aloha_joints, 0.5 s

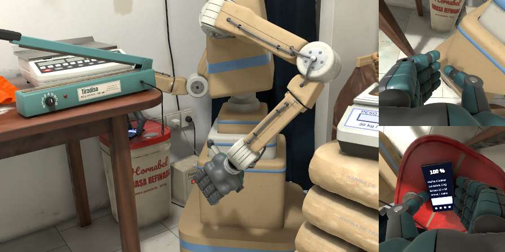R joints 31 -2 87 -2 -107 30, 538 -162 475, 0 -2 -100, 94 -35 1, 69, tips 0 -49 180, 43 46 183, 14 46 183, -14 46 183, -43 46 183. L joints -57 37 111 106 -38 -11, 80 308 443, 44 -54 -72, -66 -74 14, 7, tips 0 18 180, 43 -15 183, 14 -15 183, -14 -15 183, -43 -15 183. Torso joints 255. Camera -139 1586 1120, 21 -92 -33, -98 -20 -5
[-1.002, 0.639, 1.939, 1.857, -0.658, -0.192, 0.05, 0.000, 0.018, 0.180, 0.043, -0.015, 0.183, 0.014, -0.015, 0.183, -0.014, -0.015, 0.183, -0.043, -0.015, 0.183, 0.534, -0.034, 1.526, -0.036, -1.873, 0.519, 0.44, 0.000, -0.049, 0.180, 0.043, 0.046, 0.183, 0.014, 0.046, 0.183, -0.014, 0.046, 0.183, -0.043, 0.046, 0.183, 0.255]

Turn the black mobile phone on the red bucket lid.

[-1.002, 0.639, 1.939, 1.858, -0.657, -0.192, 0.05, 0.000, 0.018, 0.180, 0.043, -0.015, 0.184, 0.014, -0.015, 0.184, -0.014, -0.015, 0.184, -0.043, -0.015, 0.184, 0.547, -0.030, 1.503, -0.025, -1.866, 0.646, 0.44, 0.000, -0.048, 0.180, 0.043, 0.047, 0.183, 0.014, 0.047, 0.183, -0.014, 0.047, 0.183, -0.043, 0.047, 0.183, 0.255]
